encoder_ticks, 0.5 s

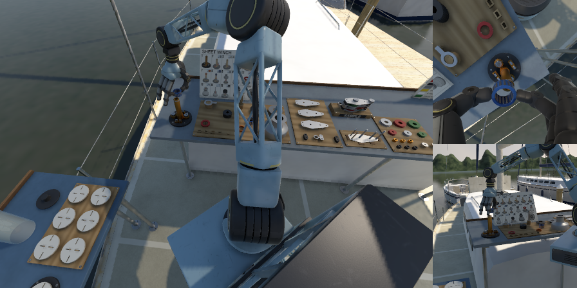R joints 38 41 44 86 -26 65 -91, 782 -111 185, -1 6 -100, -18 98 7, 40, tips 0 -34 157, 30 96 176, 0 29 160, -30 95 176. Torso joints 484. Base. Camera 2 161 770, 50 -34 -79, -56 -83 0
2483,2516,2548,3028,1751,2786,1017,40,0,-34,157,30,96,176,0,29,160,-30,95,176,484,0,0,2048

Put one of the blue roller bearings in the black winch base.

2470,2527,2543,3029,1746,2772,1028,25,0,-29,155,30,94,176,0,21,157,-30,95,176,484,0,0,2048
